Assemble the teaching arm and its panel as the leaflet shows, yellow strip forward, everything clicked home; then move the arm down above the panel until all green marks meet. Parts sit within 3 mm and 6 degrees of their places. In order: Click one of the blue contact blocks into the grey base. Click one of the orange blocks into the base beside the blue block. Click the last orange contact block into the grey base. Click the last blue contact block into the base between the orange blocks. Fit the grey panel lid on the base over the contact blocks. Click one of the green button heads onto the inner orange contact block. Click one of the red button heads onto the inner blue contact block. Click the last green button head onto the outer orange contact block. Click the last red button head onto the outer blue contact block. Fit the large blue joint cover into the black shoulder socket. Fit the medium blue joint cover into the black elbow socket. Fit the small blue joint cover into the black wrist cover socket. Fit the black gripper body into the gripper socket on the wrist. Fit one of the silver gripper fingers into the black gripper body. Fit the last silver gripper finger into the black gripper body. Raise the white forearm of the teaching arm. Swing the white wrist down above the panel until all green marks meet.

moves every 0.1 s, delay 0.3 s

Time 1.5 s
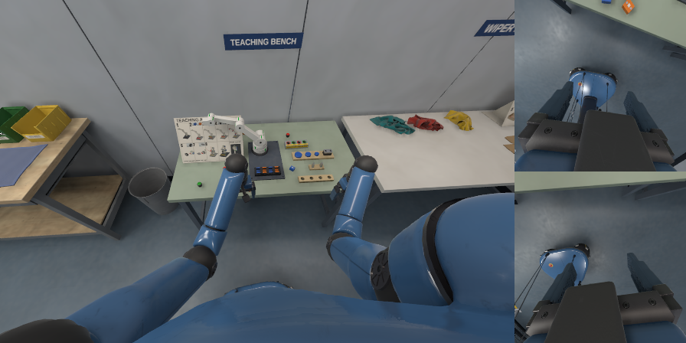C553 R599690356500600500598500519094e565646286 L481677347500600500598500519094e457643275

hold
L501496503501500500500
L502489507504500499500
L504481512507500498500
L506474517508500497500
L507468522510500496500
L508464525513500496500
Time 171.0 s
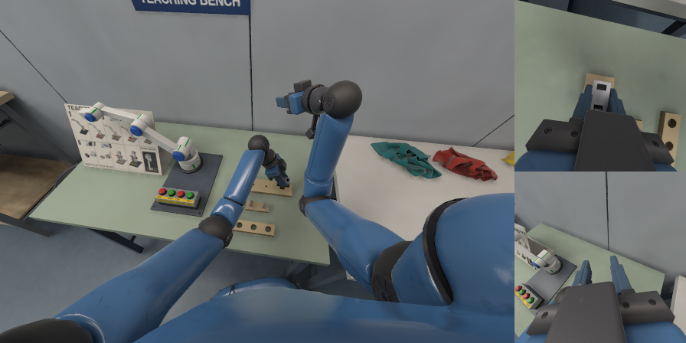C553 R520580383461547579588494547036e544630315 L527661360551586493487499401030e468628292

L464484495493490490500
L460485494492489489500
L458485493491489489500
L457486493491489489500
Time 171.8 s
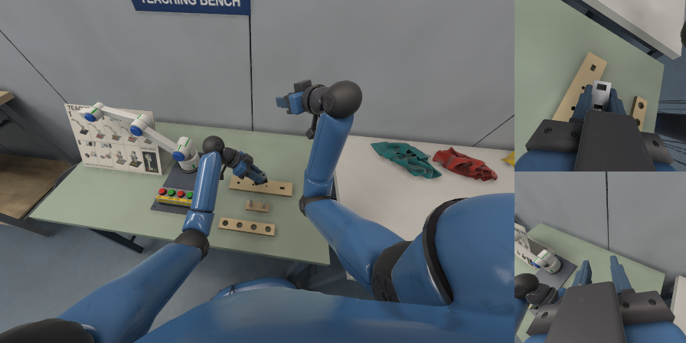C553 R520580383461547579588494547036e544630315 L495649355576565496515477404030e446639282

L453486492493489489500
L453486493492488489500
L452486492492488489500
L452486492492489489500
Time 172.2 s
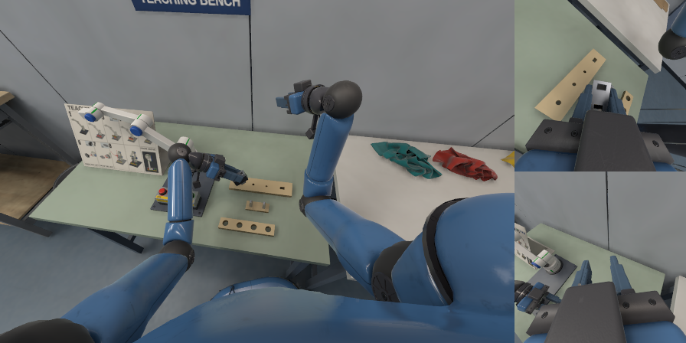C553 R520580383461547579588494547036e544630315 L474643352586551505527463411030e436643276

L452487492492489490500
L452487492493488490500
L451486492493488489500
L451486491493488489500
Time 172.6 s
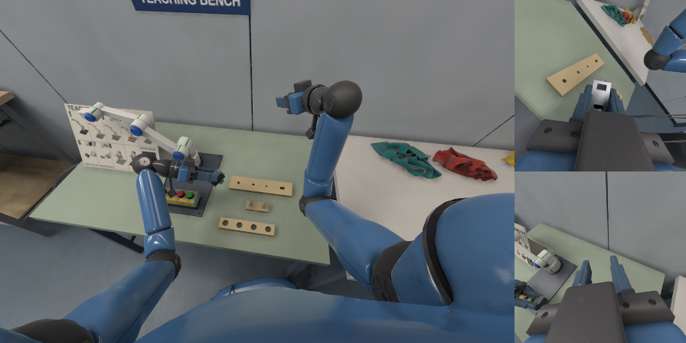C553 R520580383461547579588494547036e544630315 L455637349591539514534449421030e427644271

L451486491493488490500
L452487492493488490500
L452487492493488489500
L451486491493488489500
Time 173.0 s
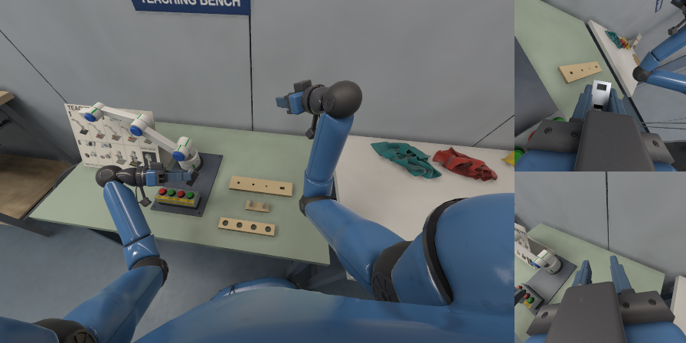C553 R520580383461547579588494547036e544630315 L430630344592525530539433436030e419644266

L450486490493488490500
L451487491492489490500
L451487491493488489500
L450487490493488489500
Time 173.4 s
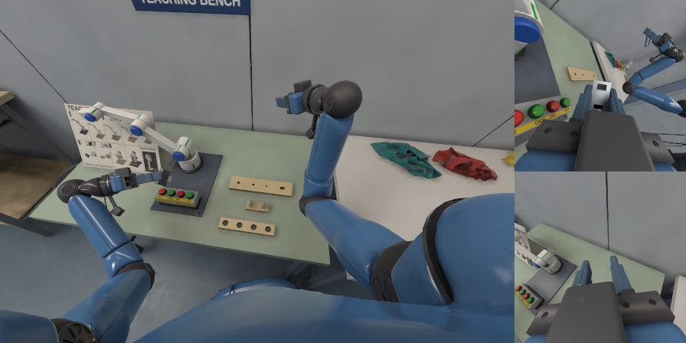C553 R520580383461547579588494547036e544630315 L408624340588515545537421452030e411643262

L450487490493488490500
L451487490493488490500
L450487489493488489500
L450487489493488489500
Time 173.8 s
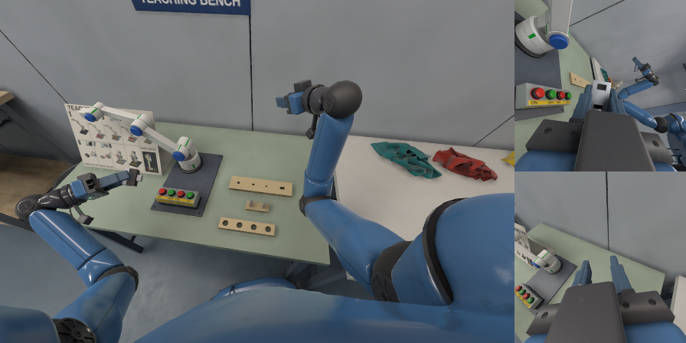C553 R520580383461547579588494547036e544630315 L385619335581507559531410468030e402639259

L450487489493488490500
L450487489493487490500
L450487489493487489500
L452488489493488490500
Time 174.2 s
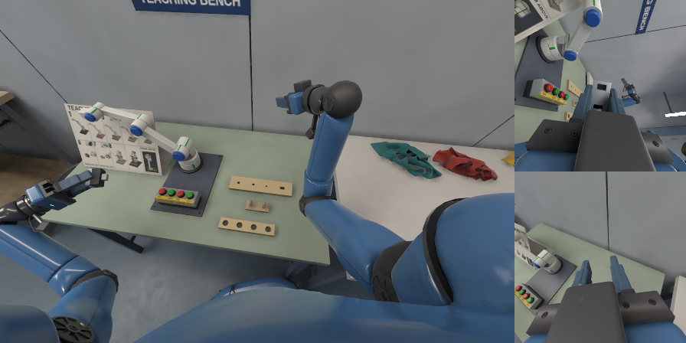C553 R520580383461547579588494547036e544630315 L365614331571501571521404481030e392634256

L456489490493489491500
L464491492495491492500
L474493494497493494500
L485495496498496497500
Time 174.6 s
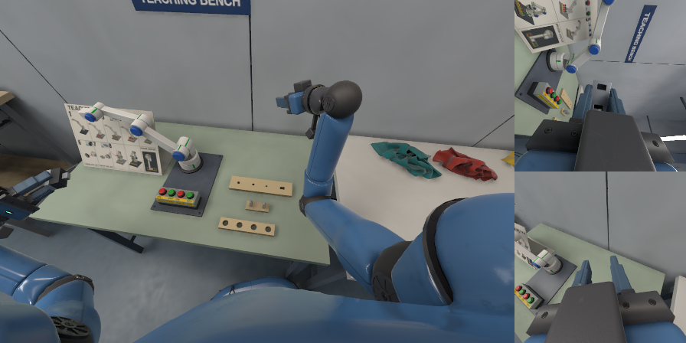C553 R520580383461547579588494547036e544630315 L341608325555500584506400496030e382628252

L494498498499498499500
hold
hold
hold
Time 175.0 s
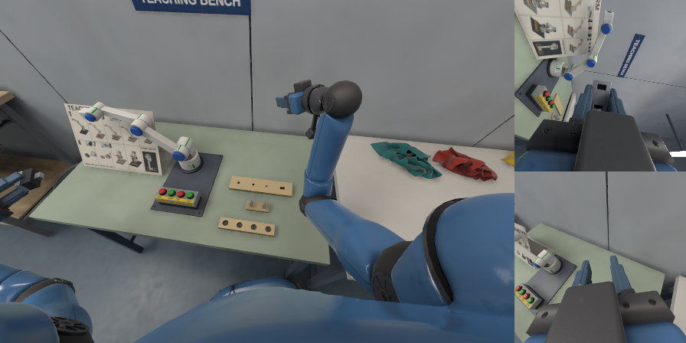C553 R520580383461547579588494547036e545630315 L333606323549500587500400500030e379625251

B500501499
L500499500 B499505496
B498510492
B498515488
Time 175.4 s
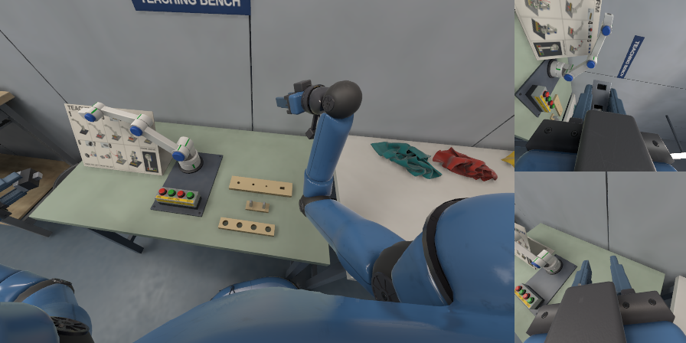C553 R520581383461547579588494547036e544630315 L333606323549500587500400500030e379625251

B497520484
B496526480
B495530476
B495534473
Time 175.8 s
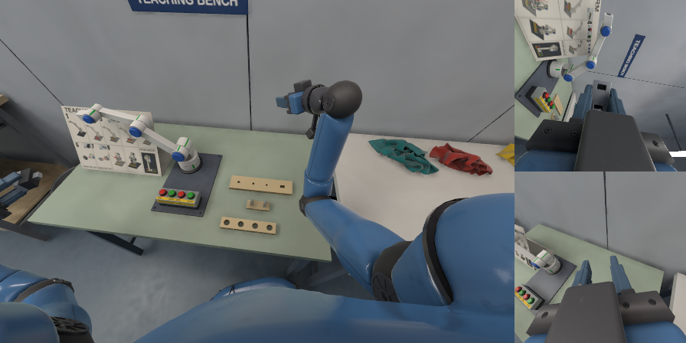C553 R520581383461547579588494547036e544630315 L333606323549500587500400500030e379625251

B495538470
L500500500 B494541467
B494544465
B494547463
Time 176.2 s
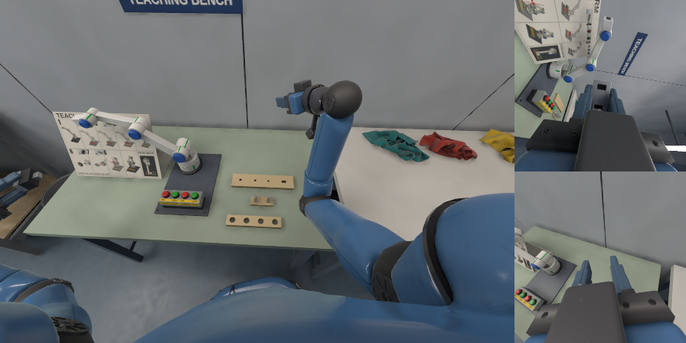C553 R519580383461547579588494547036e544630315 L333606323549500587500400500030e379625251

B493550461
B493552459
B493553458
B493553457
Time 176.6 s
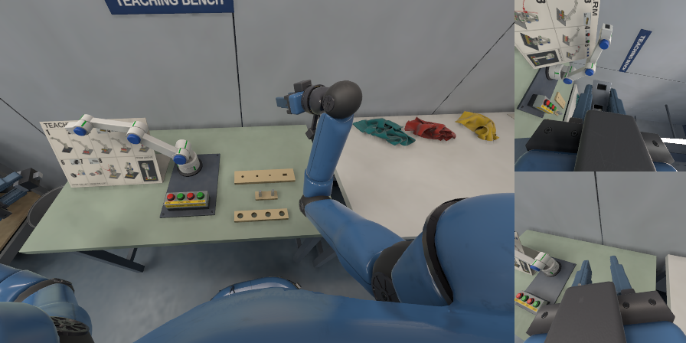C553 R520581383461547579588494547036e546630317 L333606324549500587500400500030e381625250

B493553457
B493553458
B493552459
B493551459
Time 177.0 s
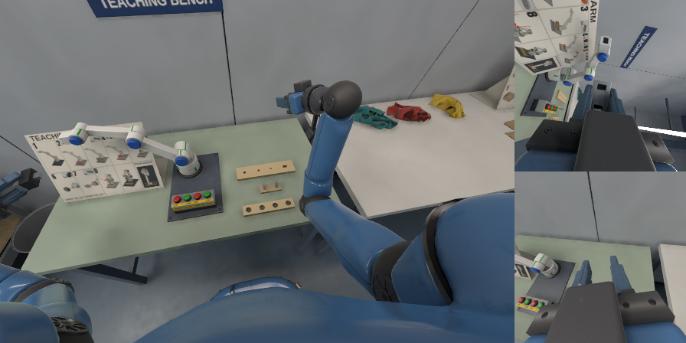C553 R520580383461547579588494547036e546630317 L333606324549500587500400500030e381625250

B494550461
B494547463
B494544465
B494541467
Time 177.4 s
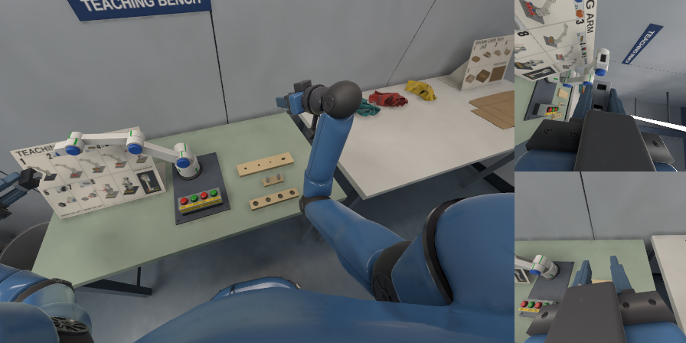C553 R520580383461547579588494547036e546630317 L333606324549500587500400500030e381625250

B495537470
B495533474
B495529477
B496524480
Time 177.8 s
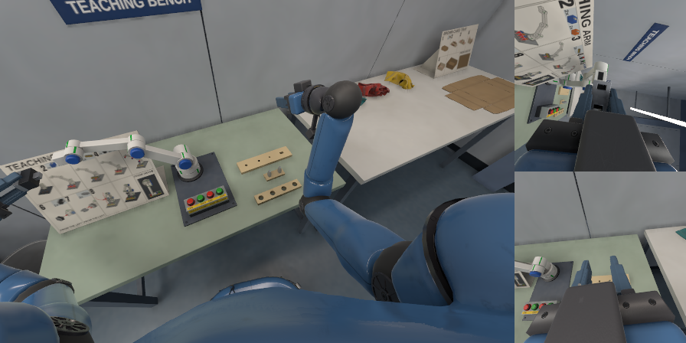C553 R520580383461547579588494547036e545630315 L333606324549500587500400500030e379625251

B497519485
B498515489
B499510492
hold
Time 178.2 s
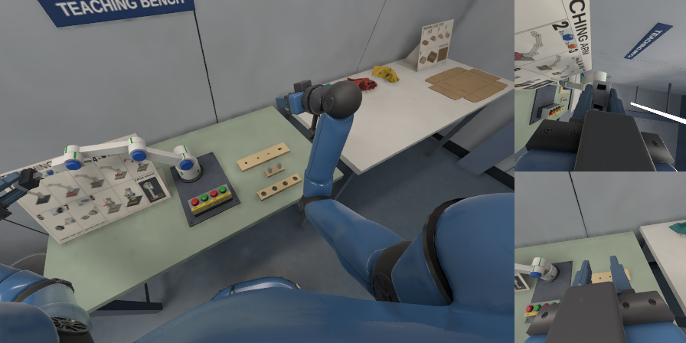C553 R520580383461547579588494547036e545630316 L333606324549500587500400500030e380625251

hold
hold
hold
hold
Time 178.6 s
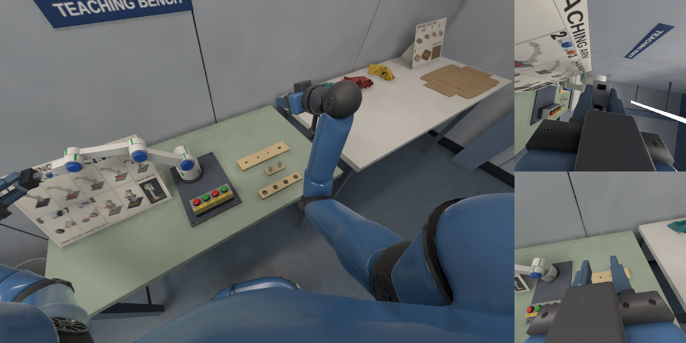C553 R520580383461547579588494547036e545630315 L333606323549500587500400500030e379625251

hold
L505500505
L512499510
L515499511
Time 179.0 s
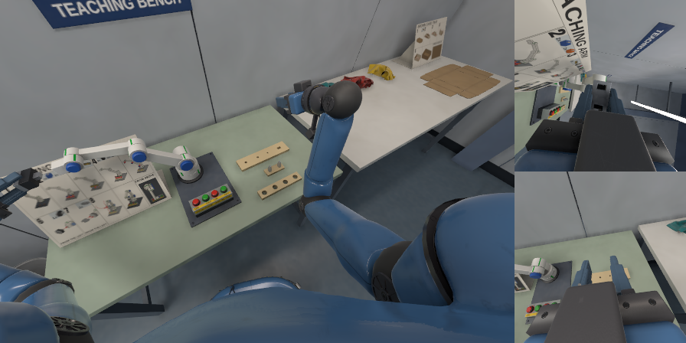C553 R520580383461547579588494547036e545630315 L333606324549500587500400500030e379625251

L514499510
L511500508
L509500505
L509500504
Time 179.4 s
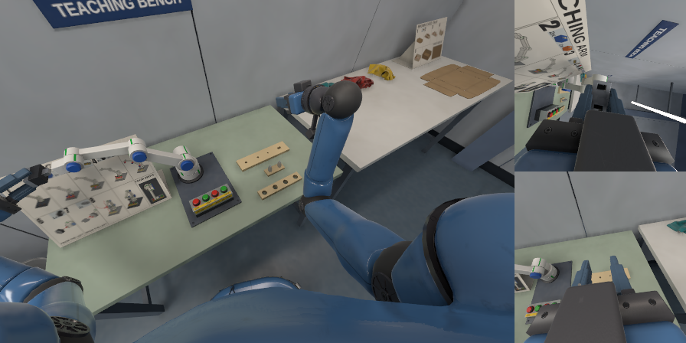C553 R520581383461547579588494547036e544630315 L338606328549500587500400500030e383628253

L509499505
L506499504
hold
L501500500
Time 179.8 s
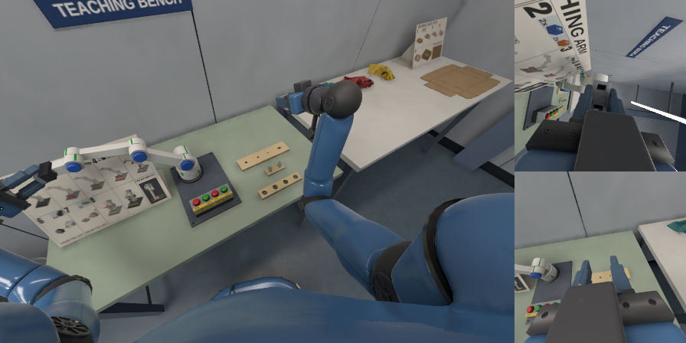C553 R520580383461547579588494547036e544630315 L343606331549500587500400500030e386630254

hold
hold
L503500503
L505500505
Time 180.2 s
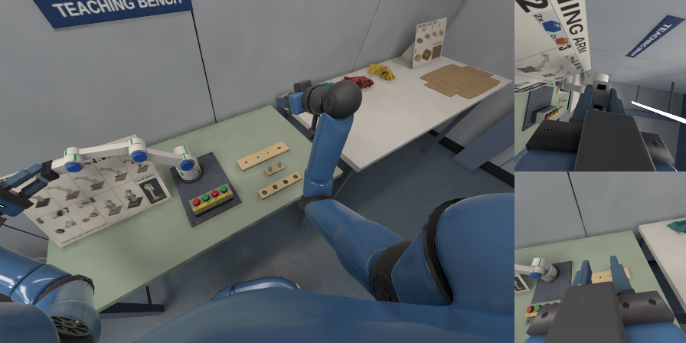C553 R520580383461547579588494547036e545630315 L343606331549500587500400499030e386631254

L507500507
L509500508
L509500508
L508499508
L504500504
